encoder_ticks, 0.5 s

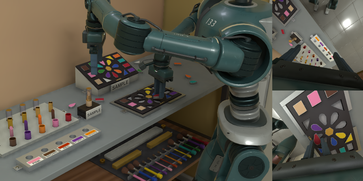R joints 15 77 -50 134 -124 75 19, 263 -298 883, 1 0 -100, 61 -80 1, 23. L joints 102 14 -92 82 -78 92 -112, 481 17 1125, 0 0 -100, 0 100 0, 110. Torso joints 478. Base. Camera 283 1395 1672, 4 -91 -42, -100 -6 3
2222,2924,1480,3575,634,2907,2261,23,3211,2211,998,2981,1156,3099,771,110,478,0,0,2048

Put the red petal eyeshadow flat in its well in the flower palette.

2185,2883,1513,3569,610,2940,2838,20,3209,2211,997,2982,1154,3097,771,110,479,0,0,2048
